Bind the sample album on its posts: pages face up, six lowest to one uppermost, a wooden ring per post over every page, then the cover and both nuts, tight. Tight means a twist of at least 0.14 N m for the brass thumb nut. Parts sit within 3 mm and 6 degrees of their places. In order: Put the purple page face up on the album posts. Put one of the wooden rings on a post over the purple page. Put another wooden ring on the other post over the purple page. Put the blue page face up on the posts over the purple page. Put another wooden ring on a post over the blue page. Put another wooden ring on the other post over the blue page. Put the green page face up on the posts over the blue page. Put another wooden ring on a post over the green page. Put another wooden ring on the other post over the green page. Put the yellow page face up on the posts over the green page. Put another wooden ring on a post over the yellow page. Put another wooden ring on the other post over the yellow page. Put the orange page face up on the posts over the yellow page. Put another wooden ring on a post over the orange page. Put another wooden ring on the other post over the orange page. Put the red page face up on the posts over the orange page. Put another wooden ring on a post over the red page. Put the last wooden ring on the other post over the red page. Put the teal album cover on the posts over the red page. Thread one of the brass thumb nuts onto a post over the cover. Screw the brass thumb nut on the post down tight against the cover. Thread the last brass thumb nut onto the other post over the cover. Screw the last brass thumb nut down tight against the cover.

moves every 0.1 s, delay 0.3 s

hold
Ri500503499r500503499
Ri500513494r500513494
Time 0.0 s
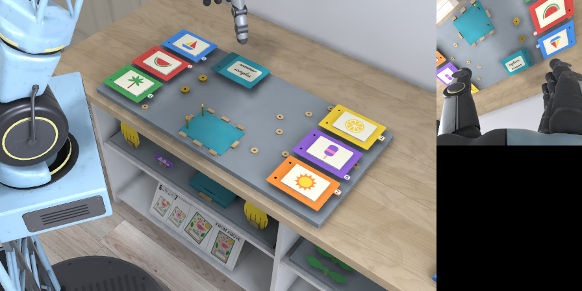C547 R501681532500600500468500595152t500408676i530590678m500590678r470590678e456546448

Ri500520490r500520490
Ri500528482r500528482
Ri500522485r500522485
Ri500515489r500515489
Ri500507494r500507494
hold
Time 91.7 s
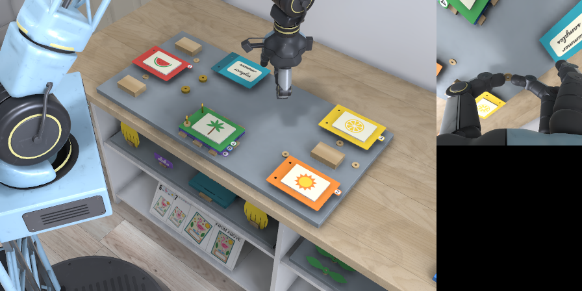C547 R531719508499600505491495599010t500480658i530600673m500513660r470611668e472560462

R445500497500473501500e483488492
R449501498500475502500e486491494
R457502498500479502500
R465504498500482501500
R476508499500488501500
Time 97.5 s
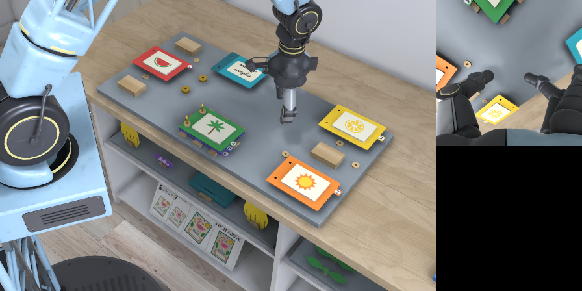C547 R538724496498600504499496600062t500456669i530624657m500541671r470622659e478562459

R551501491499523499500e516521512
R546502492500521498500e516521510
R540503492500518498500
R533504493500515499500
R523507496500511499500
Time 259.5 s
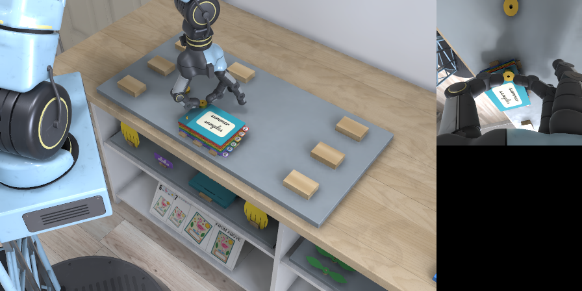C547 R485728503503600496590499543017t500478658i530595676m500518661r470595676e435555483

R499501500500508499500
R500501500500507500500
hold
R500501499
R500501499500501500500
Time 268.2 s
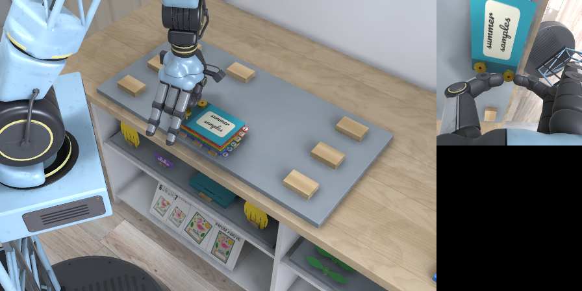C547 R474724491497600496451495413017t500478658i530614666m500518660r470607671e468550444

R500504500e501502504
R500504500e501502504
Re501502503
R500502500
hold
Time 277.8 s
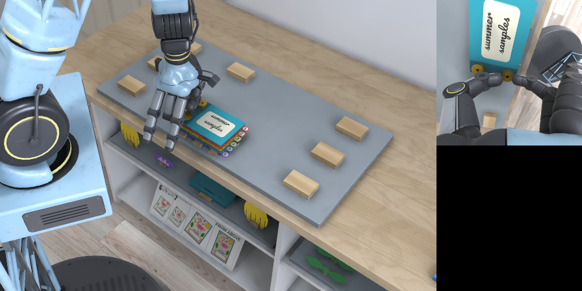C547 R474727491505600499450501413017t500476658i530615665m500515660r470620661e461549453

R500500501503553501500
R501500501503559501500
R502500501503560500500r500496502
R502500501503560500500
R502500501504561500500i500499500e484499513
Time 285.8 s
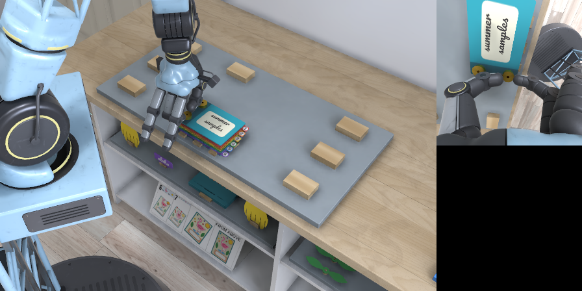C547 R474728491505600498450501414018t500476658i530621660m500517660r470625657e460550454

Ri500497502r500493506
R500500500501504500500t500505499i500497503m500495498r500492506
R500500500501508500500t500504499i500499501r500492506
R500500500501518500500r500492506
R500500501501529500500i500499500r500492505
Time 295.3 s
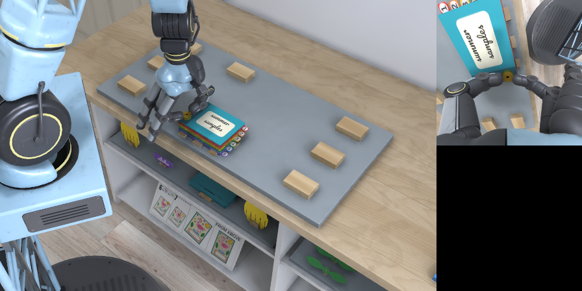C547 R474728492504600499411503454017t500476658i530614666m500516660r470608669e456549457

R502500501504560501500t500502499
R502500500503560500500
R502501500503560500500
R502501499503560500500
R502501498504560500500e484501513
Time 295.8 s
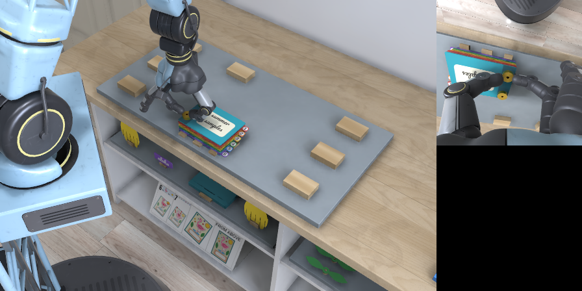C547 R474728492504600503418501558016t500477658i530607670m500516660r470606671e450548462

R501500498504561500500
R501500498504561501500
R500501498503560501500m500494497
R500501498503560500500m500495497
R499501498503560500500e477504520
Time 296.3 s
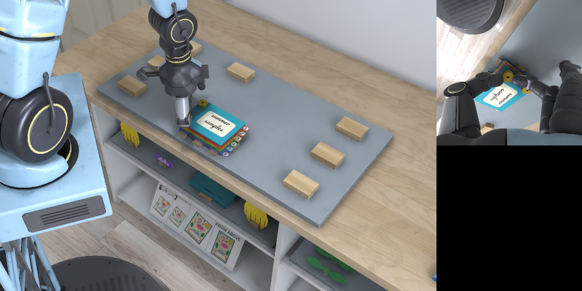C547 R475728492507600504513496599016t500477657i530606671m500516661r470606671e442549468

R499501498504559500500
R499501499504558500500
R499500499503557500500e472509524
R498501499503554500500
R498501500503552500500
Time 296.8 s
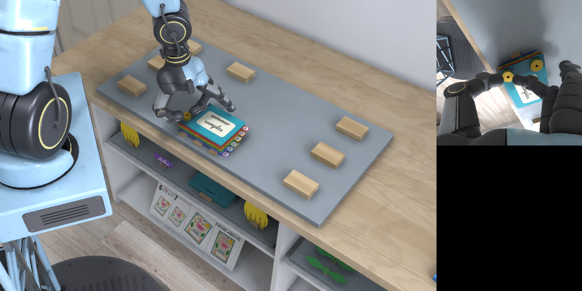C547 R475728491508600502594492534016t500477657i530606671m500516660r470606671e432550477

R499500500503550500500e473513523
R499501500502549501500
R498501501502548500500
R499500500503548500500
R499500501503548500500e478515518
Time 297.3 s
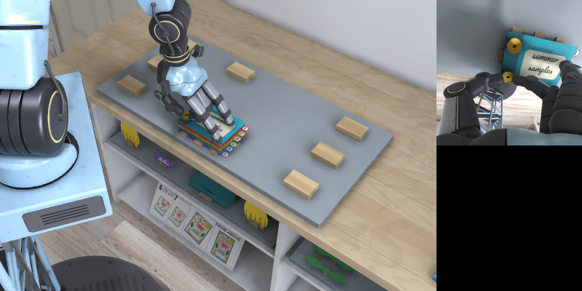C547 R475728491508600500581493441016t500477658i530606671m500516660r470606671e418555487

R499501500503547500500
R499501501502546500500
R499501500502546501500e482516518
R500501501503546501500
R500501501503546500500t500502500m500496499e486515514
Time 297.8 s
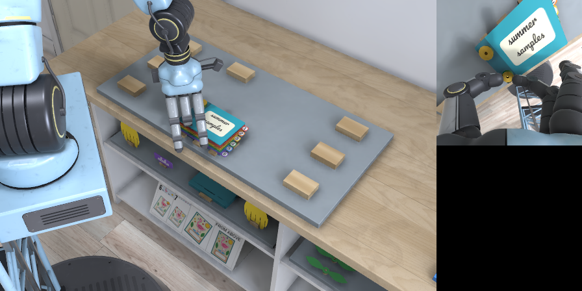C547 R474728491506600499508498400016t500477658i530606671m500516660r470606671e407562497

R500501501502542500500t500501500m500498500
R500501501502535500500t500499500m500499500
R501501500501522500500m500501500
Rt500498500
Rt500498500m500501500
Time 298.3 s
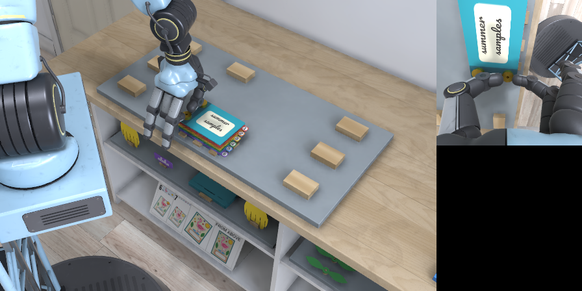C547 R474728492504600499433502426016t500477658i530606671m500516660r470606671e398570504

Rt500496500m500503500
Rt500496500i500505497m500508500r500505497
Rt500498500i500512492m500508500r500512492
R499500500500494500500t500501500i500515490m500505500r500515490e500499500
R499499500499482500500t500501500i500513490r500512491
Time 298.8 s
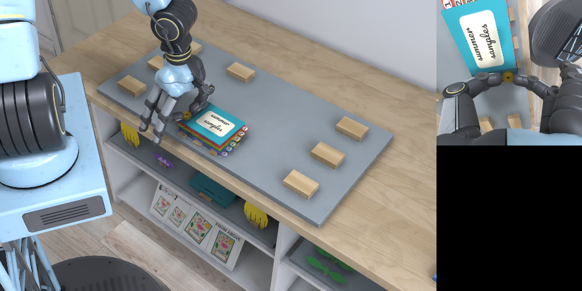C547 R474728492504600499420503440020t500475658i530606671m500517660r470606671e397571506

R499499499498469500500i500508493r500508493
R500500499498460500500e510488489
R500500499498455500500i500503497r500503497
R500500499497453500500
R501499499497453499500e515485486
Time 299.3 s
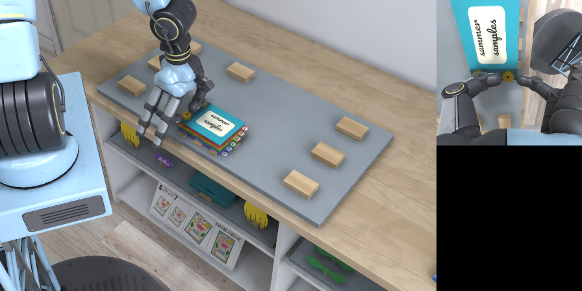C547 R474728492504600498436502423028t500473658i530621660m500524660r470621660e399569504

R501499499497453499500
R500500499497453500500
R501500499497453500500e519487482
R501500499497453500500
R500499500498452500500
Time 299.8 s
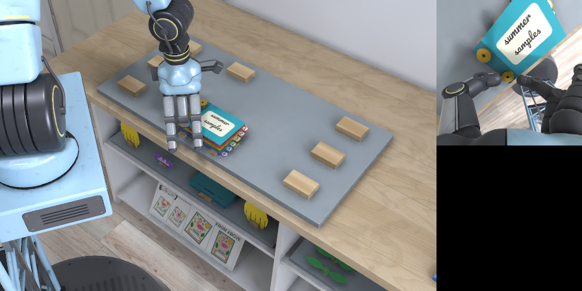C547 R474728491507600498514497401028t500473658i530624657m500524660r470624657e407562497

R501499500498451500500e524487480
R502500500497450500500
R501500500497449499500
R501499501497447500500
R501499499497445500500
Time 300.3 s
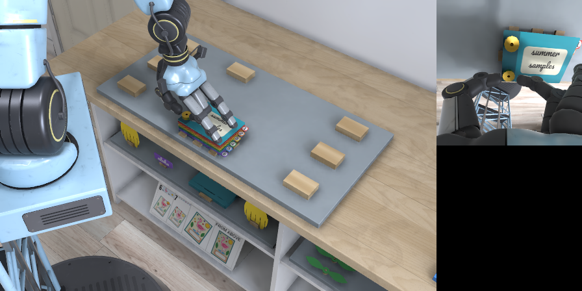C547 R475728491508600500584493446028t500473658i530624657m500524660r470624657e418555487

R500500501497443500500
R501500501497443500500
R501499501497442500500
R500499501496442500500
R500500501496442500500
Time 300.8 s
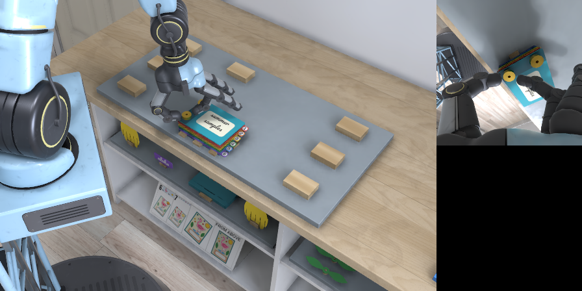C547 R475728492509600502592491539028t500473658i530624657m500524660r470624657e431551477

R499500501497442500500
R499500501497442500500e516498487
R499499500497444500500
R499500501497453500500
R500500500498466500500
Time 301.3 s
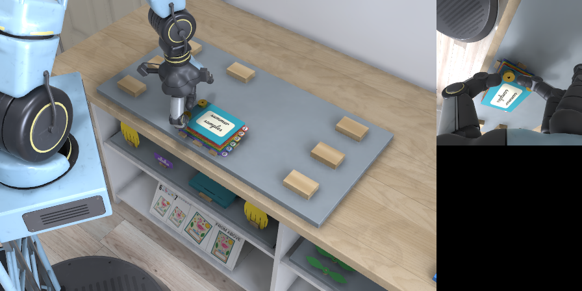C547 R475728492507600503511496599028t500473658i530624657m500524660r470624657e442549469

R500500500499482500500
hold
hold
hold
Rt500504500m500497500
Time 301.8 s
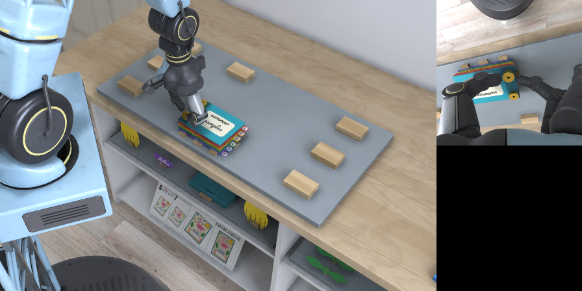C547 R474728493505600503442500581028t500473658i530624657m500524660r470624657e447549465

Rt500505500m500495500
hold
Rt500504500m500495500
Rt500499500m500495500
Rt500498500m500495500
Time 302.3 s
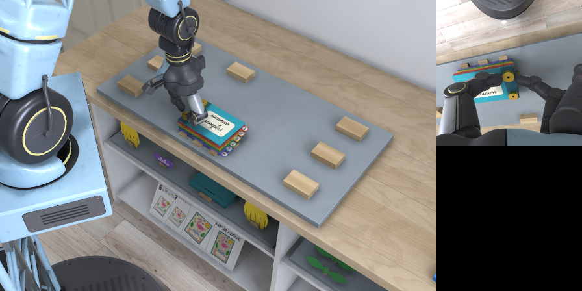C547 R474728493505600503442500581021t500477658i530624657m500521660r470624657e447549465

Rm500495500
Rt500501499i500499501m500499499r500500501
Rt500503499i500496504m500497498r500496504
Ri500494505r500493506
Rt500503499i500492506m500496498r500493506
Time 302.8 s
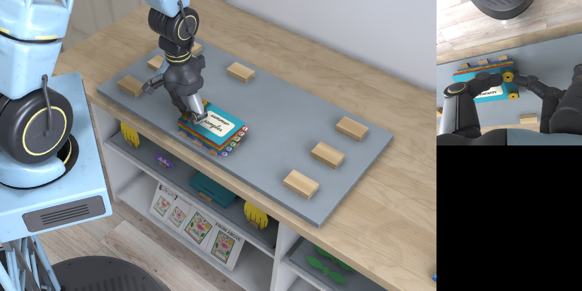C547 R474728493505600503442500581017t500476658i530624657m500516660r470624657e447548465

Ri500492506r500492506
Ri500492506r500492506
Rr500493505
R500500500500502500500i500493505r500494504
R500500500501507500500i500493504
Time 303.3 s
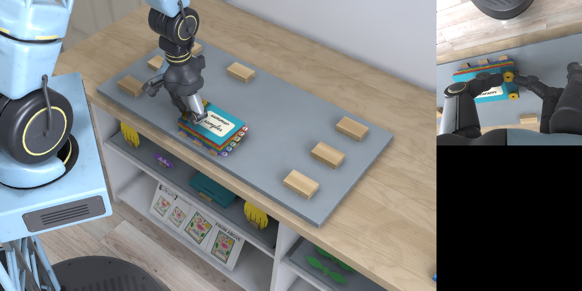C547 R474728493505600503442500581016t500477658i530615664m500517660r470616664e447549465

R500500500501517500500r500496502
R501500499502529501500
R501500499502541501500r500497502
R501500499503551500500e486501512
R500500500503556500500
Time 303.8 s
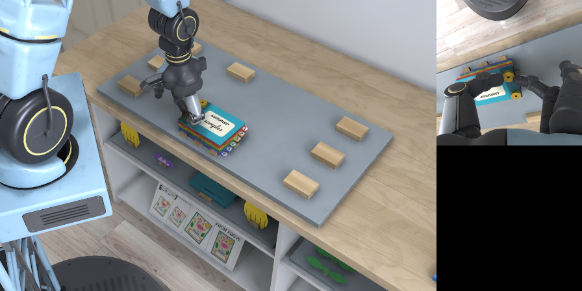C547 R474728493505600503456499590016t500478658i530605671m500517660r470607670e446548465

R500500499504558500500
R501500499504558500500e481503515
R500500498503558500500
R500500499503557500500
R500501499503557500500
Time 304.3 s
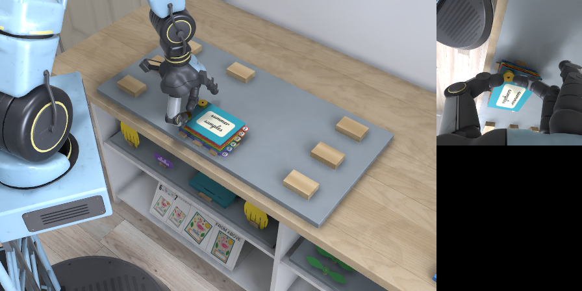C547 R475728492507600503547494588016t500478657i530605671m500517660r470605671e440549470

R499500499503557500500
R499500499503556500500e473509522
R499500499503554500500
R499500499503552500500
R499501499503550500500e474512522
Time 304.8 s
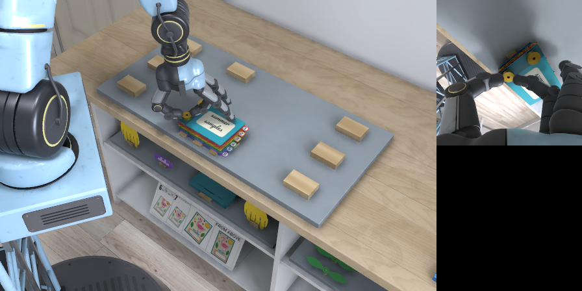C547 R475728492508600501600492505016t500478658i530605671m500517660r470605671e428551480

R499501500503549500500
R499501500503548500500
R499500500502543500500
R499500500502536500500m500495498e480512516
R499500500501523500500
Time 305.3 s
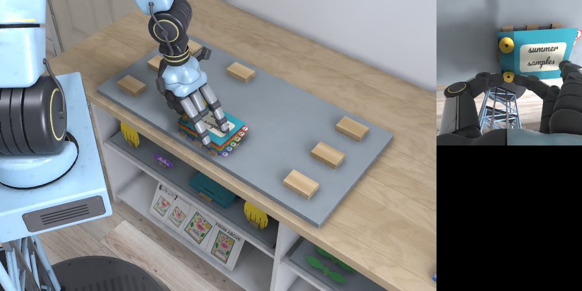C547 R474728491507600499564495423016t500478658i530605671m500518660r470605671e415557490

hold
hold
hold
hold
hold
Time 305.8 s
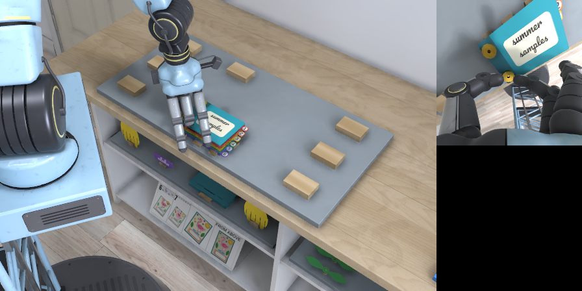C547 R474728491506600498525497403017t500477658i530605671m500518660r470605671e407562496

R500501500500501500500t500504498i500502500m500492496r500501499
R500501500500502500500t500509496i500502499m500485492r500502499
R500501500500503500500t500514493i500499501m500477486r500499500
R500501500500504500500t500516492i500496502m500474484r500496502
R500501500500504500500i500493504r500494503
R500501500500505500500t500516491i500493504r500493504
R500501499500506500500i500493503r500493503
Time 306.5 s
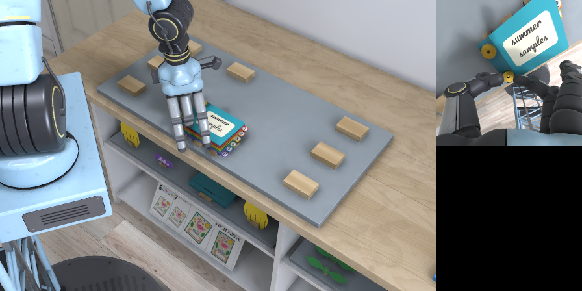C547 R474728491506600498523497403017t500478658i530606671m500518660r470605671e407562497

R500501499501507500500r500494503
R500501500501508500500i500496502
R500501500500508500500
R500501500500509500500
R500501500500510500500
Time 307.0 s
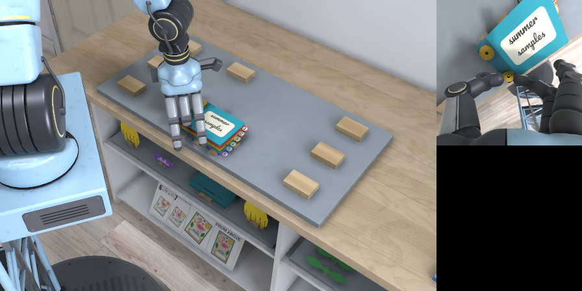C547 R474728491506600499514498401017t500478658i530597675m500518660r470596676e406562497

R500501500501511500500
R500501500501512500500
R500501500501512500500
R501501500500512500500
R500501500500512500500
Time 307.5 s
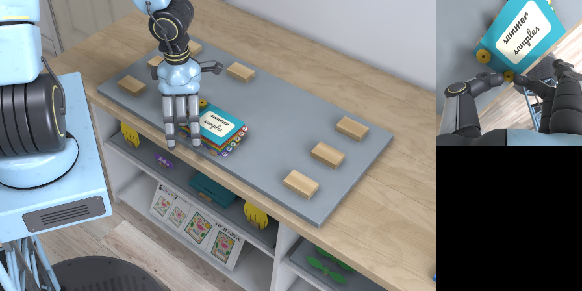C547 R474728491506600499498499400016t500478658i530595676m500517660r470595676e405564498

R500501500500512500500e494506507
R500501500501511500500
R500501500501510500500
R500501500501509500500
R500501500500507500500
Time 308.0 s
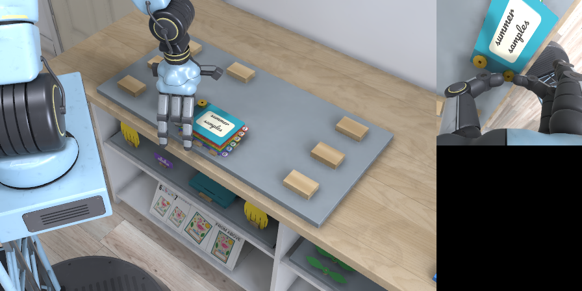C547 R474728491505600498478499403015t500478658i530595676m500516660r470595676e403565500

hold
R500501499
R500501499500502500500
hold
hold
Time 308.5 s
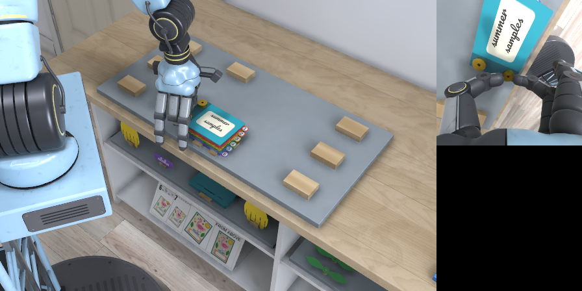C547 R474728492505600498469500405016t500478658i530595676m500517660r470595676e402566501

R500501499500505500500
R500501499500508500500e496505505
R500501499500509500500
R500501499501509500500
R500501499501509500500
R500501499500508500500
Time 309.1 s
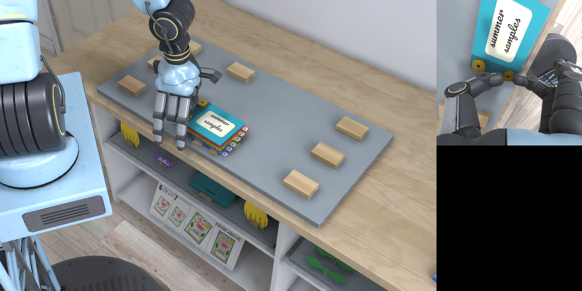C547 R474728492505600498463500407016t500477659i530595676m500517660r470595676e401567502

R500501500500506500500
hold
hold
hold
Rt500515491m500478487
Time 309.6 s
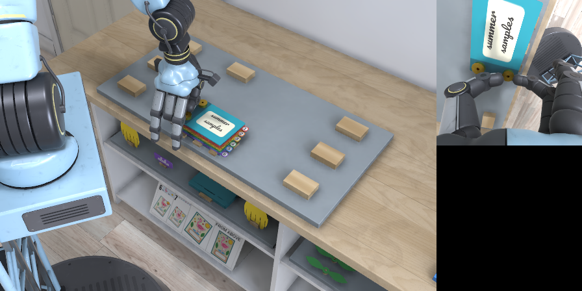C547 R474728492505600499453501411016t500477659i530595676m500517660r470595676e400568503

R500500499t500506497m500490496
Rt500499500m500499500
R500499499m500501500
Rt500499500
Rt500499500m500502500
Rt500497500m500503500
Rt500494499i500507497m500507500r500507497
Rt500497499i500517491r500517491
R500498500t500499499i500521487r500520488
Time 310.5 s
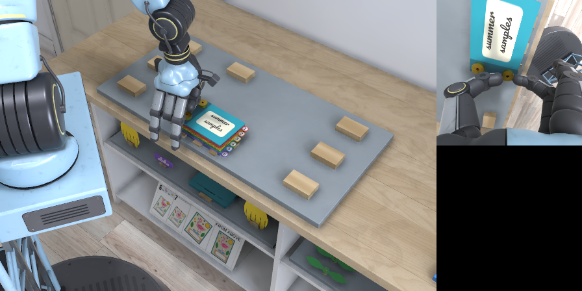C547 R474728491505600499453501412018t500476659i530595676m500517660r470595676e400567502

R500496500i500518488r500519487
R500493500t500501500i500513489r500512491
R500491500t500501500i500509493r500509492
R500492500i500506495r500505495e501492491
Rt500501500r500504497e512488486
